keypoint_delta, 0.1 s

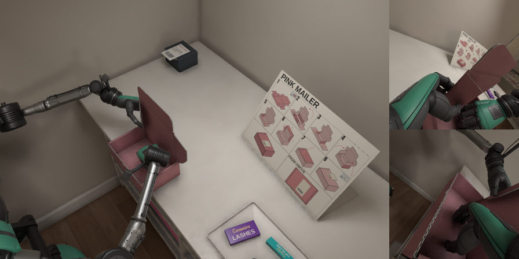R -182 1003 706, 9 99 7, -56 -1 83, 53, tips 13 12 124, 19 82 125, 4 78 125, -13 80 122, -28 82 110. L -199 896 835, 42 36 -83, -88 -8 -47, 26, tips 15 -28 123, 20 -69 124, 4 -70 124, -12 -67 121, -28 -69 110. Base. Camera 1820, -2 75 66, 100 2 0

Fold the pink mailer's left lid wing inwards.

R501516499491500510507501485t502508500i502495500m500500500r500500500l500500500 L498502505482497492509501504t501510501i500496501m500497501r500495501l500494500 B500500500
